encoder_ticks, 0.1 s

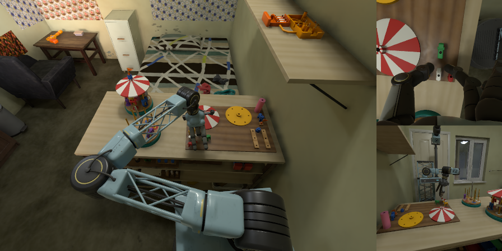R joints -76 91 -91 125 82 79 137, 569 83 123, 3 -26 -96, -99 8 -6, 23, tips 0 -24 176, 30 125 157, 0 22 178, -30 123 159. Torso joints 527. Camera 15 197 891, 61 -5 -79, -8 -100 0
1185,3087,1011,3466,2978,2948,3609,23,0,-24,176,30,125,157,0,22,178,-30,123,159,527

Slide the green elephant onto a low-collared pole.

1202,3099,1025,3478,3000,2936,3582,23,0,-24,176,30,125,157,0,23,178,-30,125,156,525
